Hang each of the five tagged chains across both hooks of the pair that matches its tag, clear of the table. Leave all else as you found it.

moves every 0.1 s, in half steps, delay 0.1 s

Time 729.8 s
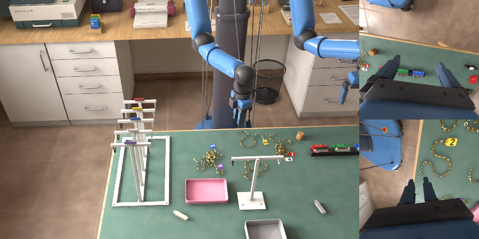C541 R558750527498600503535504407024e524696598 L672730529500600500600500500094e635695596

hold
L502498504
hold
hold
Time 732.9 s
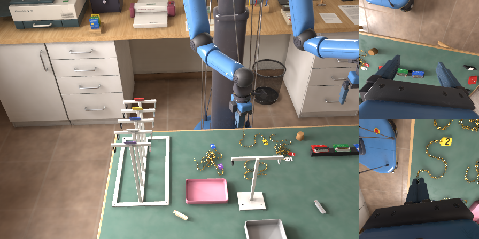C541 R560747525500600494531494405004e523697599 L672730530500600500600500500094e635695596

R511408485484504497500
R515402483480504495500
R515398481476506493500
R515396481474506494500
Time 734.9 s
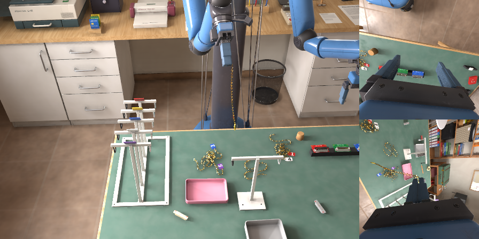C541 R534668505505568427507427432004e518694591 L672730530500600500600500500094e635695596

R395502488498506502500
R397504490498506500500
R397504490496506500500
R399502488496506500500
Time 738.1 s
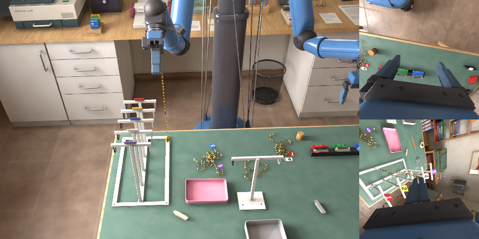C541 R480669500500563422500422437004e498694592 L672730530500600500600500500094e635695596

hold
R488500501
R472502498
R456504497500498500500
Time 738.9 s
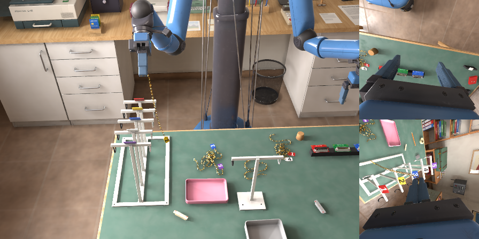C541 R463672499502564423500423436004e490692591 L672730530500600500600500500094e635695596

R432530498508492494500
R428538498511490489500
R426546498513488487500
R428552498513486487500
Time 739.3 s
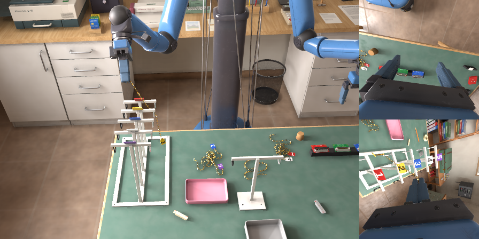C541 R447680499513569429500428430004e480688589 L672730530500600500600500500094e635695596

R432558500515486487500
R444564499513488487500
R454568499513488485500
R464574500513488487500
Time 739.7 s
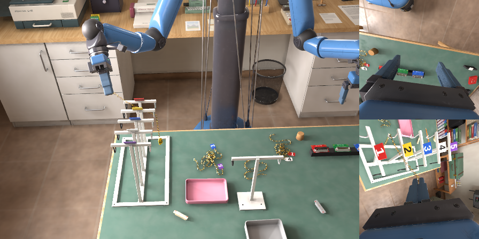C541 R435693498526573437500435424004e470682586 L672730530500600500600500500094e635695596

R474576499513490487500
R482578501511492487500
R488578501511492489500
R496572500510492491500
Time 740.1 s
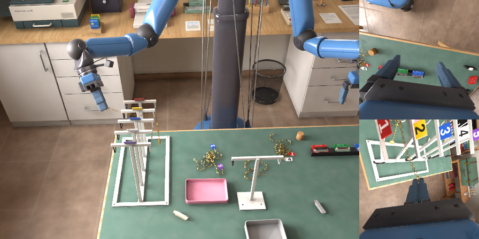C541 R430710498539575447500442418004e464677583 L672730530500600500600500500094e635695596

R502564500508494492500
R508562502508496494500
R514560501506496494500
R516556499504496494500
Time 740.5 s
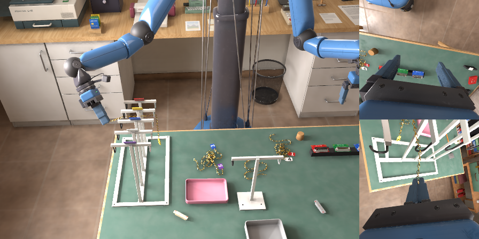C541 R431725498546575454500448415004e461672580 L672730530500600500600500500094e635695596

R516552501504498496500
R514540501504498498500
R510528499
R504514500502500500500
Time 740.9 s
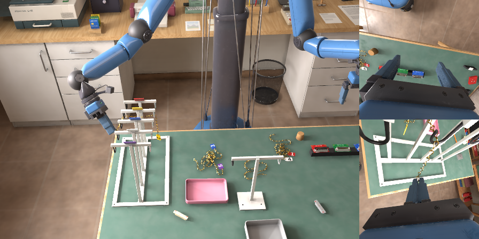C541 R434736498550575456500450414004e460669577 L672730530500600500600500500094e635695596

hold
hold
hold
hold
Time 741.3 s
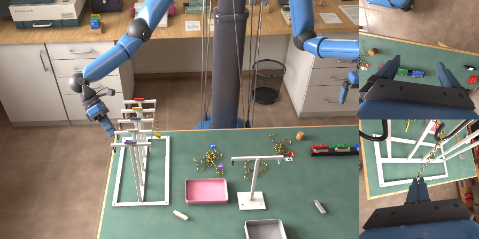C541 R434736498550575457500450413004e460669577 L672730530500600500600500500094e635695596

hold
hold
hold
hold
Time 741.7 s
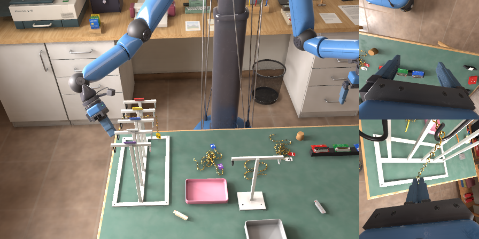C541 R434736498550575457500450413004e460669577 L672730530500600500600500500094e635695596

hold
hold
hold
hold
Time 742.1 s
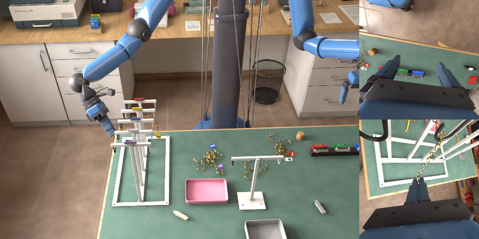C541 R434736498550575457500450413004e460669577 L672730530500600500600500500094e635695596

hold
hold
hold
hold
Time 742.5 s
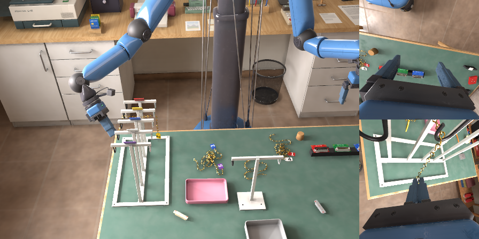C541 R434736498550575457500450413004e460669577 L672730530500600500600500500094e635695596

hold
hold
hold
hold
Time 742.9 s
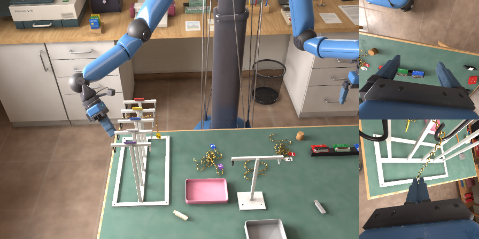C541 R434736498550575457500450413004e460669577 L672730530500600500600500500094e635695596

hold
hold
hold
hold
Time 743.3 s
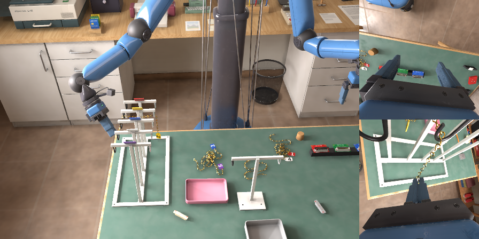C541 R434736498550575457500450413004e460669577 L672730530500600500600500500094e635695596

R500500500500500500520
hold
hold
hold
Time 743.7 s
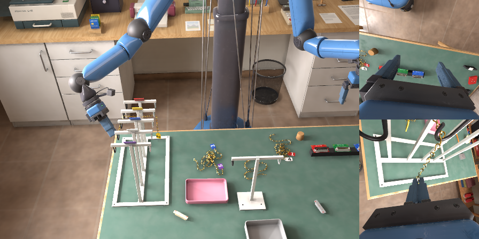C541 R434737498550575457500450413016e460669577 L672730530500600500600500500094e635695596

R500498502
hold
hold
hold
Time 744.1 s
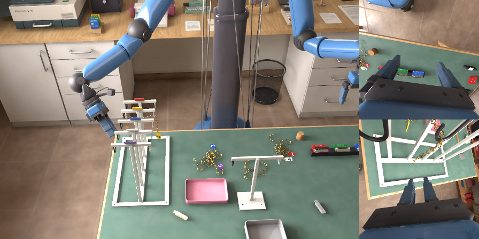C541 R434736498550575457500450413024e460669577 L672730530500600500600500500094e635695596

hold
R486488503
R472476506
R462462508
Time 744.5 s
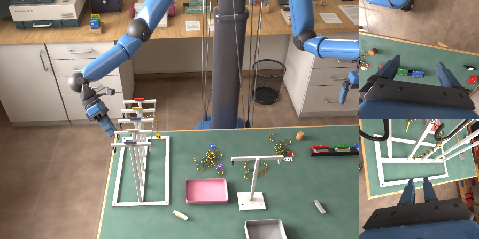C541 R431734499550575457500450413024e458667577 L672730530500600500600500500094e635695596

R463448510502500502500
R478424507506500504500
R500410506506500504500
R512402503504502508500
